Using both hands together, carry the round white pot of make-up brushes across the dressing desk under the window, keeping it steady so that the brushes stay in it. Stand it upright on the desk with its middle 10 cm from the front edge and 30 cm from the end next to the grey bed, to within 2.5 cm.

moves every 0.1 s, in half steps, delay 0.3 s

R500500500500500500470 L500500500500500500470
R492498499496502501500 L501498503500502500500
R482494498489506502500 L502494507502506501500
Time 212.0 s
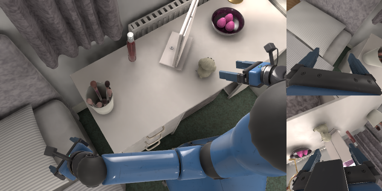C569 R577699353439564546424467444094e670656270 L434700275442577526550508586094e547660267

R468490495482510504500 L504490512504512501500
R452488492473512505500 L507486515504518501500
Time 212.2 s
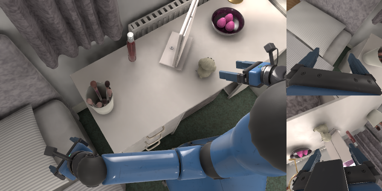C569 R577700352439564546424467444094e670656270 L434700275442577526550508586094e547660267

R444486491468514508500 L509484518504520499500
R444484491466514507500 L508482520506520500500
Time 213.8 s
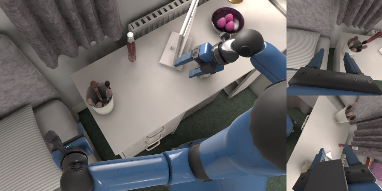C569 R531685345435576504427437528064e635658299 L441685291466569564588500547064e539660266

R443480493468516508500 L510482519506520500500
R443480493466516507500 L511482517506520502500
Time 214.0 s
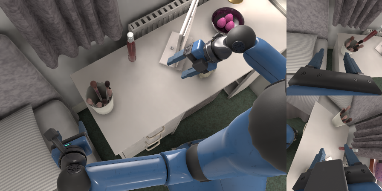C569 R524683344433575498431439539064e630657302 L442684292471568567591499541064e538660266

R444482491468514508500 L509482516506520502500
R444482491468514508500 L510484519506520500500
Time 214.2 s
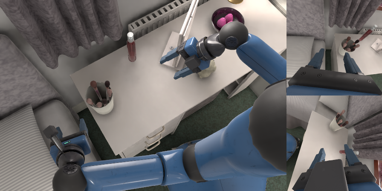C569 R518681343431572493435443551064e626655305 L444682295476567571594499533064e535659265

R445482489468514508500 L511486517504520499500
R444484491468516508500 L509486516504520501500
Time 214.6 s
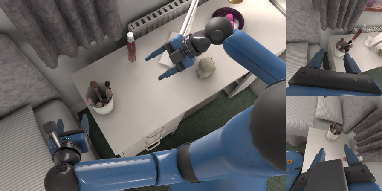C569 R505677341426565484445455571064e617651309 L446678298486563576598498519064e531659265

R444486491468514508500 L509488516506518502500
R444488491468516508500 L509490516506518502500
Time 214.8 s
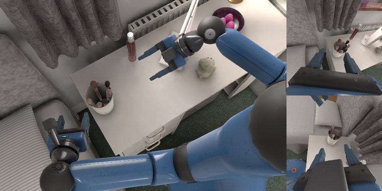C569 R499675340423561480451463579064e613649311 L447677300492562578599499511064e529659265

R446490492468516508500 L509488518506520500500
R446492490468514508500 L511490517504520499500
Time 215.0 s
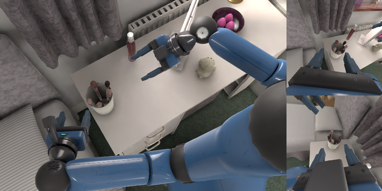C569 R493674339421557477456473585064e609646313 L448675302498560580600499504064e527658265

R454494492473512505500 L510494514504518501500
R464496494479510505500 L505496510504514501500
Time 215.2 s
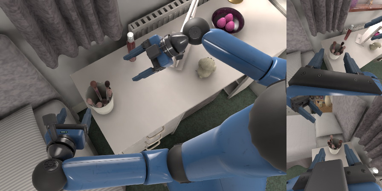C569 R486673338418551475462483591064e605644314 L449674304503558581600499497064e525658265

R478496497488506504500 L504496506
hold
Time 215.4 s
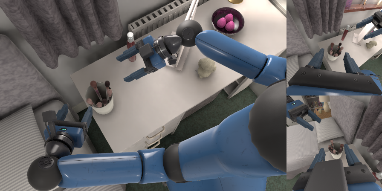C569 R480672337415546474467493594064e602641315 L450673306509557582599499489064e523657265

L502498501
hold
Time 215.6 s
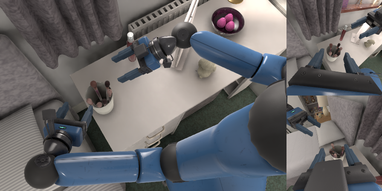C569 R477672337414543473470499595064e599638316 L450673307513556582599500484064e521657265

hold
R500504500 L500504500
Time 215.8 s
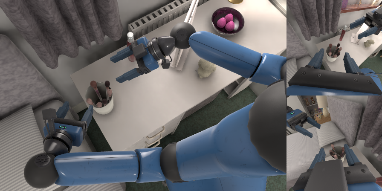C569 R476672337413542473471500596064e598638316 L451673307513556582599500484064e521657265

R500512500e501512498 L500512500e498510499
R500522500e501526498 L500522500e498524499
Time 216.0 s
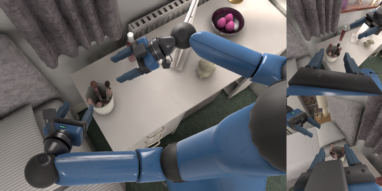C569 R476672337413542473471500596064e598638316 L451673307513556582599500485064e521657265

R500532500e501536498 L500530500e498534499
R500538500e500540500 L500538500e498538499
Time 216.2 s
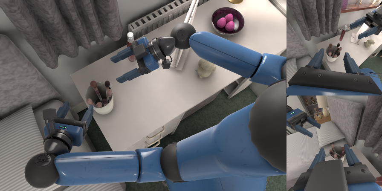C569 R476672337413542473471500596064e598638316 L451673307513556582599500485064e521657265

R500548500e500542500 L500548500e500542500
R500550500e500542500 L500552500e500542500
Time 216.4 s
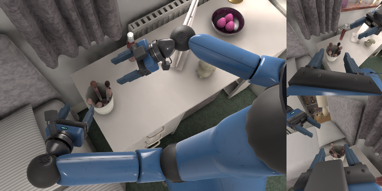C569 R476676337413542474471500596064e598640316 L451677307513556582599500485064e521659265

R500546500e500542500 L500548500e500542500
R500542500e500542500 L500542500e500542500
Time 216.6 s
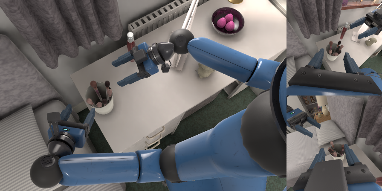C569 R476680337413542473471500596064e598644316 L451681307513556582599500485064e521664265

R500542500e500542500 L503540499e500542500
R500542500e500542500 L503540499e500542500
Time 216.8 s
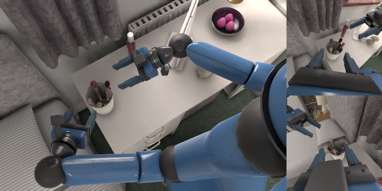C569 R476686337413542473471500596064e598649316 L451687307513556582599500485064e521668265

R502542501e501542498 L500542500e498542499
R502542501e503542499 L500542500e498540499
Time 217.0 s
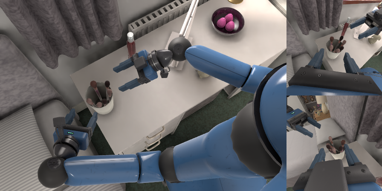C569 R476691337413542473470500596064e598654316 L451692307513556582599500485064e521673265

R500538500e501542498 L500538500e498540499
R500538500e501542498 L500538500e498540499
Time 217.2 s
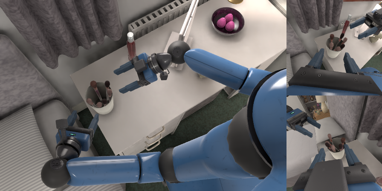C569 R476696337413542473470500596064e598658316 L451697307513556582599500485064e522678265

R500538500e501542498 L500538500e498540499
R500542500e500542500 L500542500e500540500
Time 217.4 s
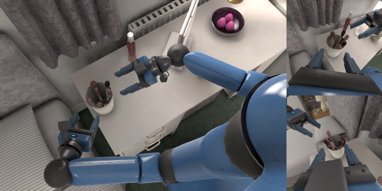C569 R477700337413542473471500596064e598663316 L451701307513556582599500485064e521682265

R500542500e500542500 L500542500e500542500
R500540500e501542498 L502540501e500542500
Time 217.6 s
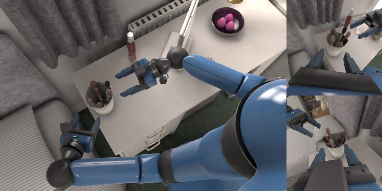C569 R477705337413542473471500596064e598668316 L451706307513556582599500485064e521687265

R500538500e501542498 L502538501e498540499
R501540498e501542498 L500540500e498540499
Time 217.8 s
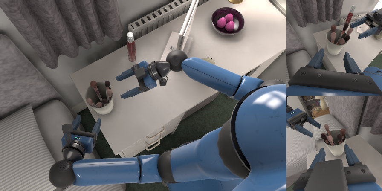C569 R477710337413542473471500596064e598672316 L451711307513556582599500485064e521691265

R501538498e501542498 L500538500e498540499
R500530500e503542499 L501530498e496540499
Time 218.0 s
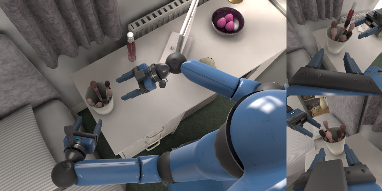C569 R476714337413542474471500596064e598677316 L451715307513556582599500485064e521696265

R500518500e503532499 L501518498e496528499
L500506500
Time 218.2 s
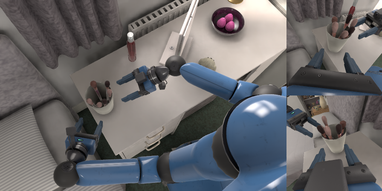C569 R476718337413542473471500596064e598681316 L451719307513556582599500485064e521701265

hold
hold
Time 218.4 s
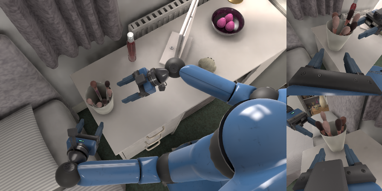C569 R476722337413542473471500596064e598686316 L451723307513556582599500484064e521705265

hold
hold
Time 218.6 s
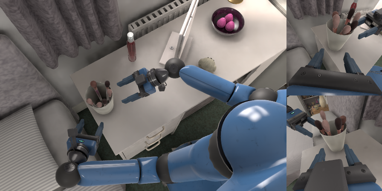C569 R476722337413542473471500596064e598688316 L451723307513556582599500485064e521707265

R494504500498502499500 L498504512500508500500
R485508499 L496506524500516500500
R475512498500502500500 L497510539500522500500
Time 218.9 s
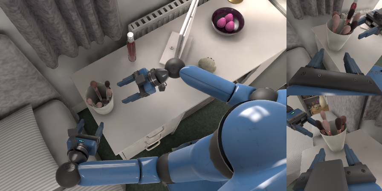C569 R476722337413542473470500596064e598688316 L451723307513556582599500485064e521707265

R468518495500502500500 L499514551500528500500
R463518496500502500500 L503514552500526500500
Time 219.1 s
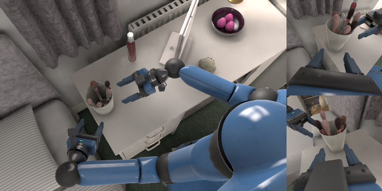C569 R476722337413542474471500596064e598687316 L451723308515556582598500482064e520706265

R465516496500502500500 L508512545500520500500
R478510497500502500500 L508508530
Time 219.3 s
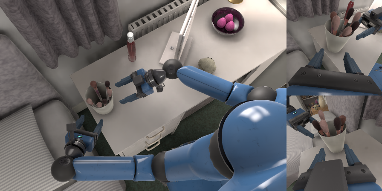C569 R473723336413542474472500596064e595685316 L450724312521556580597500474064e516705267

R489506496 L507504517500504500500
R495502496 L511502517
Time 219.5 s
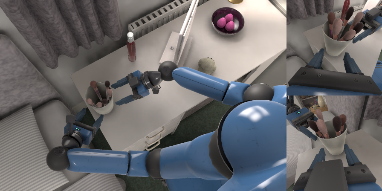C569 R469725336413542475472500596064e590680317 L450726318530556577593500464064e512704269

R494496498 L516502520
R498496495 L520502522
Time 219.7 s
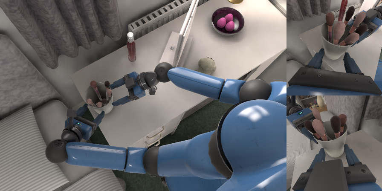C569 R466727335413542475473501596064e586676318 L451727322533556576592500460064e511703270

R495492490 L524500521
R495486485 L524496517
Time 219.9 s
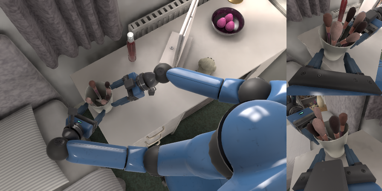C569 R466727335413542476473500596064e585674319 L452727323534556576591500460064e511703271

R494480481 L521490514
R495474479 L521484512
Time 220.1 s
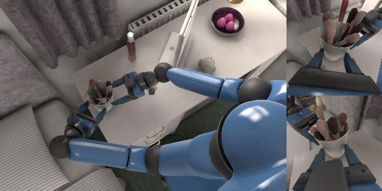C569 R466727337412542477475500597065e586675319 L453727325532556576592500461065e513704271

R497472480500494500500 L524480510
R498474480 L524482510
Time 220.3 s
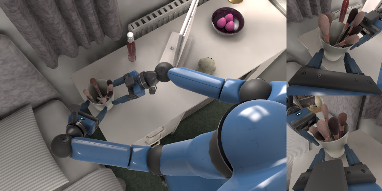C569 R467727337412543478476500597065e587676318 L453726326531557576593500462066e514704271

R496480482 L523486512
R494486481
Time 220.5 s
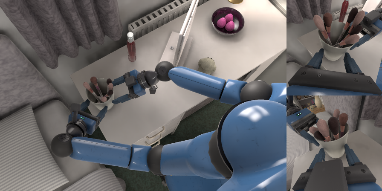C569 R467724338412543478476500597065e589678318 L454724326531557576593500463065e514704271

hold
hold
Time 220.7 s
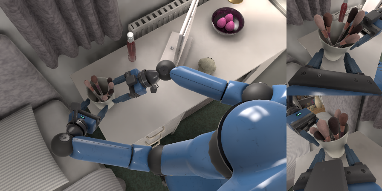C569 R468722338412543479476500597065e590680317 L455722326531557576593500462066e514704271

hold
R500494483 L525500513
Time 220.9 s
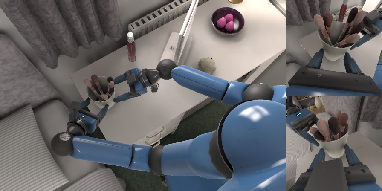C569 R468721338412543479477500597065e591681317 L455721326531557576593500462065e515704271

R512494485 L537500515
R529496489500494500500 L555500519
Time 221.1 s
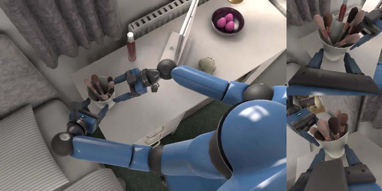C569 R468721338412543479477500597065e591681317 L455721326531557576593500462065e515704271

R547496493 L569500522503510499500
R559498495499496497500 L581500524503512499500
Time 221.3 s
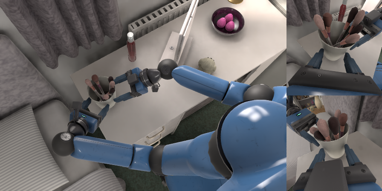C569 R470721338412543479477500597065e592682317 L456721326531557576593500462065e515705271

R565498497499498496500 L588500522503512499500
R567498496501500496500 L590500521503514499500
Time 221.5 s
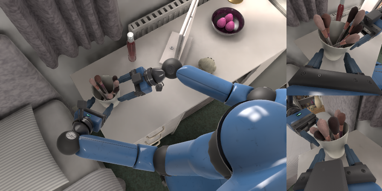C569 R475721339412543479477500597065e596686316 L461721327531557576593500462065e519706271

R568498494501500498500 L588500520503516499500
R568498492499502497500 L588500516501518498500
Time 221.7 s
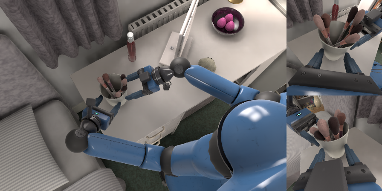C569 R482721340413544481479501598065e602691314 L469721329532557576592500460065e524707271

R569500490499504496500 L588500514501518498500
R570500488501506496500 L587500511503520499500
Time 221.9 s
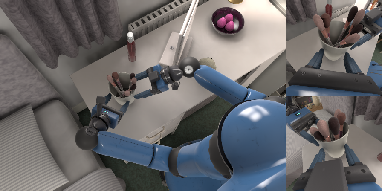C569 R491721342413546483481500598065e610696312 L477721331534557575591501458065e531709270

R570498487501506498500 L588500510503520497500
R569498484499506497500 L587498505501522496500
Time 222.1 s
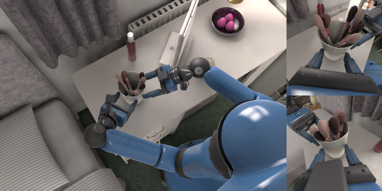C569 R499720342413547486485500599065e617701309 L485721332537557573589500455065e536709269

R569500484499508496500 L586500503501522498500
R563502484499508496500 L580504502503522499500
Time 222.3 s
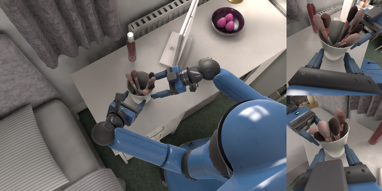C569 R508721342413548491489500599065e624704306 L493721332541557572587501450065e542710268

R554504485499508497500 L571506502503520499500
R537510485500504500500 L557512501501518498500
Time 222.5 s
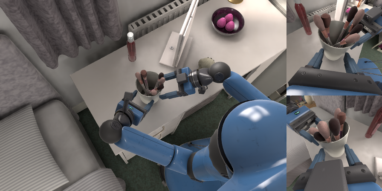C569 R517721341413550495494500600065e631707302 L501721332545557569584500445065e546710267

R519516488500500500500 L540518501501514498500
R503518491500498500500 L527520503
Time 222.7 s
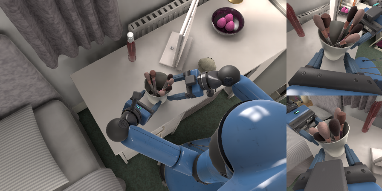C569 R524721341414551499500500600065e638709298 L508722332548557567581500441065e551710265

R494518494 L516520503
R492514493 L514516503
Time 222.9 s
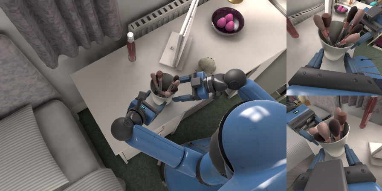C569 R529723340414551502503500600065e643709294 L513723332551557565579500438065e553710264

R490508492 L514512503
hold
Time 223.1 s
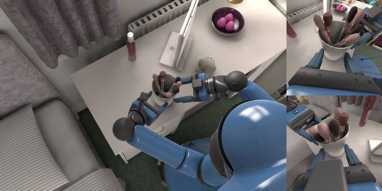C569 R530725340415552503504500600065e644710293 L513725332551557565578500438065e555709263

R490500492
hold
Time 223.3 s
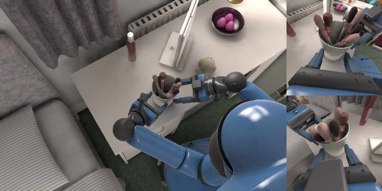C569 R530726340414552503504500600065e645710293 L513727332551557564578500438065e555709263

hold
R499500497500494500505 L504502499501506498505
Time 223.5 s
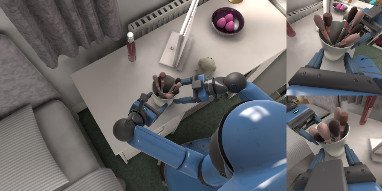C569 R530727340414552503504500600065e645710293 L513727332551557565578501438065e555709263

R508500501500494500529 L496502494501506498529
R527494503 L475500487501496498500
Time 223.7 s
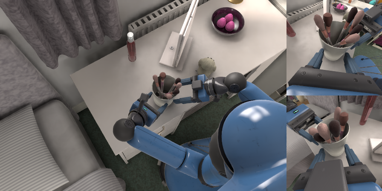C569 R530727340414552503504500600065e645710293 L513727332551557565578501438065e555709263

R546482501 L457496478500486500500
R559464500 L446490473500478500500
